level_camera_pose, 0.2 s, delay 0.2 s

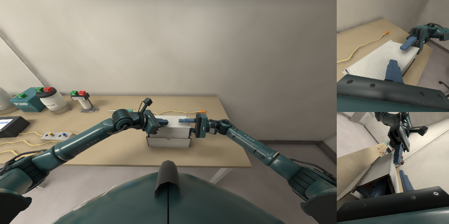R 63 442 353, -100 4 9, 0 -91 41, 36. L -15 419 352, 71 57 42, 51 0 -86, 0. Base. Head 0 45. Camera 588, 0 70 71, 100 0 0
R516610338400504509500409541036 L496605338571557542551500414000 B500500500 E500500

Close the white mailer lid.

R519610338400504509500409541036
